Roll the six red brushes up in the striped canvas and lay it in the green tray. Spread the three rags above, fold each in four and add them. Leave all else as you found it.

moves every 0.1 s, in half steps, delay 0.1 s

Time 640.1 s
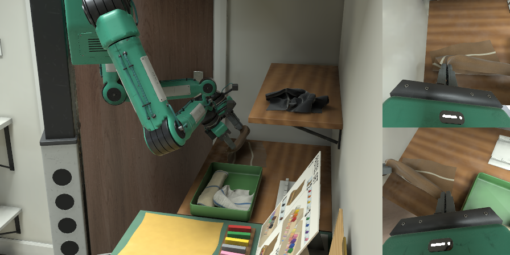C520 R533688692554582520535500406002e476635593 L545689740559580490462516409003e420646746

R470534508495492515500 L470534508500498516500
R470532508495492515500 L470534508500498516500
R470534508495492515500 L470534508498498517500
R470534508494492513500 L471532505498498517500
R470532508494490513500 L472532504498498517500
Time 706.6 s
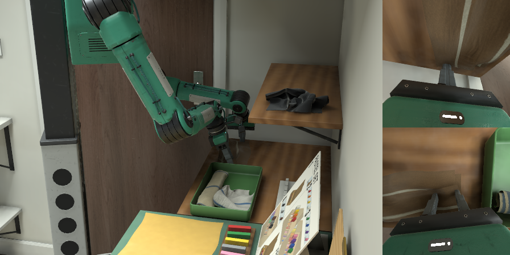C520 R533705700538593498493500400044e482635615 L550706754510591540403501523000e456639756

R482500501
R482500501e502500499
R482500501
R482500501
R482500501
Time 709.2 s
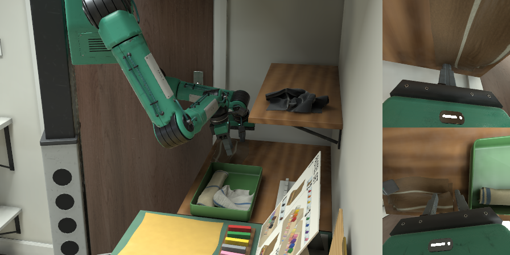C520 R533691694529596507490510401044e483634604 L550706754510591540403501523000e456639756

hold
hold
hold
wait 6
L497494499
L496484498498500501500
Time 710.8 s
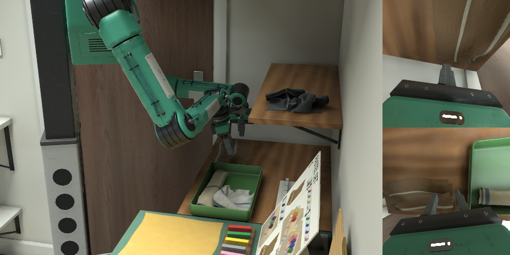C520 R533691693528596507490511401044e484633603 L548697753510593536403502523000e454639758

L488440486483492487500
L485434486482490485500e468510497
L483434482482490485500
L486432480482490485500
L490430483482490485500
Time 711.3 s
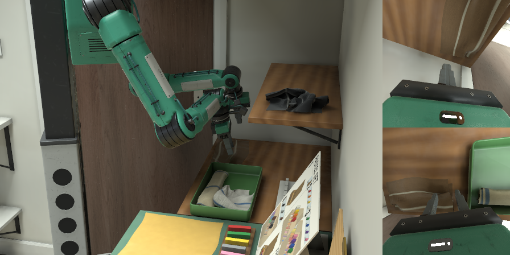C520 R533691693528596507490511401044e484633603 L545681749520595523403518514000e445642758

L493426479485494486500
L496420477487496485500
L500418475488498486500
L500418475488498486500e508500482
L501418474486498487500e510500478
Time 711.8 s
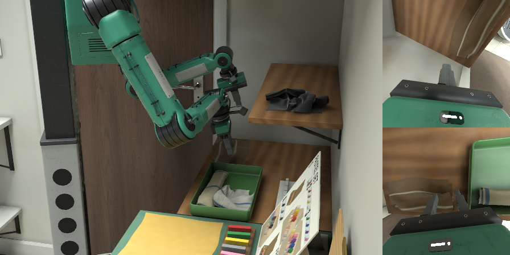C520 R533691693528596507490511401044e484633603 L545660743532594511405532507000e443642756

L501418474486500487500e514500480
L505418476488502484500
L506416478488504484500
L508414482488506484500
L509416483487508482500
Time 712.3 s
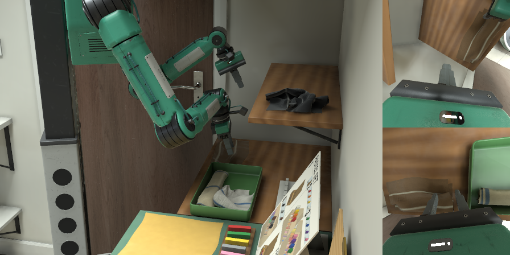C520 R533691693528596507490511401044e484633603 L547638737545589499411545504000e448642753

L511414482489508481500e526492490
L510414481489508481500e532492487
L514416480489508481500e537490488
L520418482490508483500e542486490
L530426480497510486500e552480494
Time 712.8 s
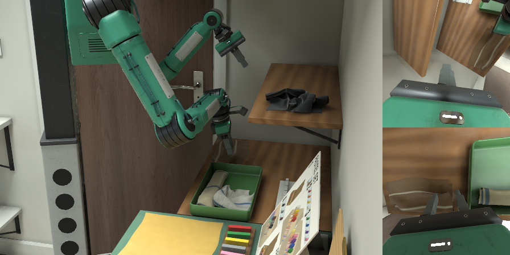C520 R533691693528596507490511401044e484633603 L551616732559580487420560505000e456639750

L537440481503510489500
L545448481504508491500
L546452483504508491500
L538462485504506491500
L526472490503504494500
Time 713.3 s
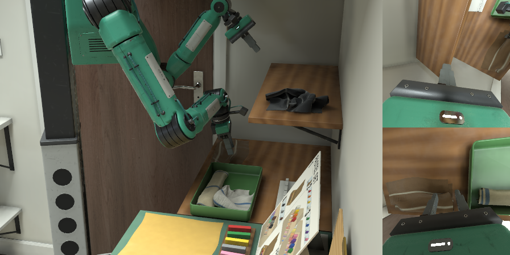C520 R533691693528596507490511401044e484633603 L563603728565575485426566513000e470633750

L512484493
hold
hold
hold
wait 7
R505502504499502503500
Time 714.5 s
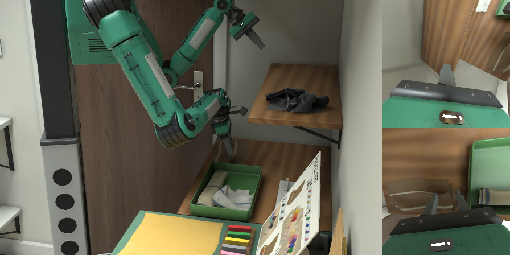C520 R533691693528596507490511401044e484633603 L565601727565574485427567514000e472632750

R511508507497504506500
R520514514495508512500
R524520518495510515500
R524522521495510515500
R522522518495510512500
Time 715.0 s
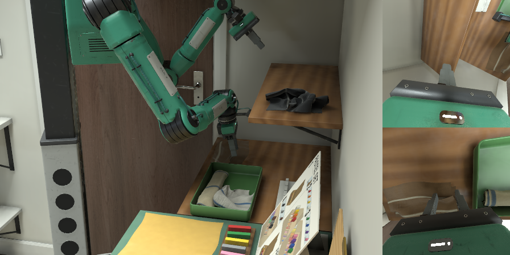C520 R538695697519598502482505402044e487632613 L565602727565574485427567514000e472632750

R514524513496508509500
R507526508498506508500
R504526507499504505500
R504526507499504505500
R497520506
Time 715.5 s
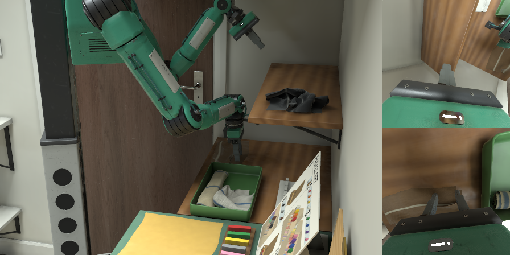C520 R541703700511599498476501403044e489631622 L565601727565574485427567514000e472632750

R488512507499500503500
R481504506
R481500504
R480498502
R480498502
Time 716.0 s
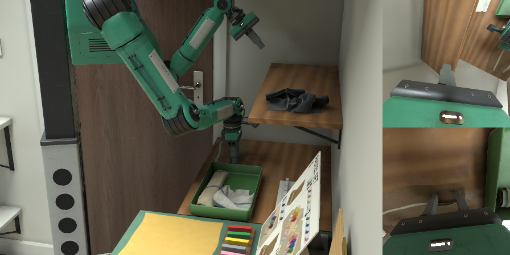C520 R538704702510599498476500403044e487632623 L565601727565574485427567514000e472632750

R481498504
R481498504
R481498504
R481498504
R481498504
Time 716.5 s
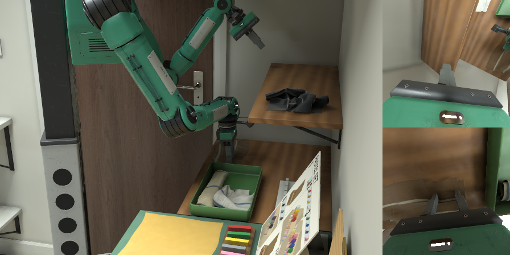C520 R533704703510599498476500403044e485634623 L565602727565574485427567514000e472632750

R481498504
R483500503e500500500
R487500501e503498501
hold
hold
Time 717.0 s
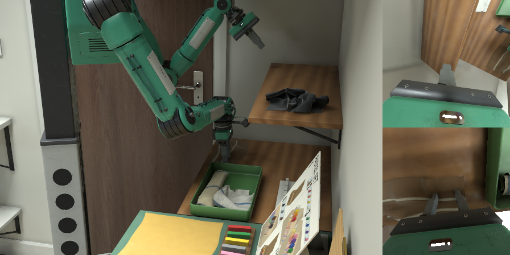C520 R530705703510599498476500403044e484634622 L565602727565574485427567514000e472632750

R497498499
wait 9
R500492500500502500504
R502486499
R503480498500500500500
R503476494
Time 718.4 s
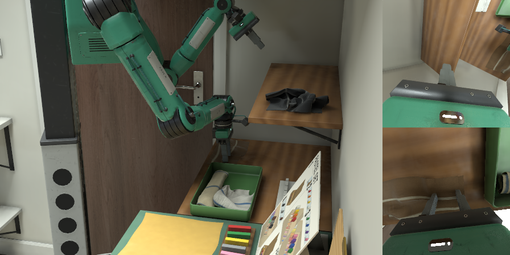C520 R530702703510599497476500403048e484634622 L565602727565574485427567514000e472632750

R505476488501496495500
R506480483501494490500
R505486476502494487500
R505486476505494488500
R504490479503494489500
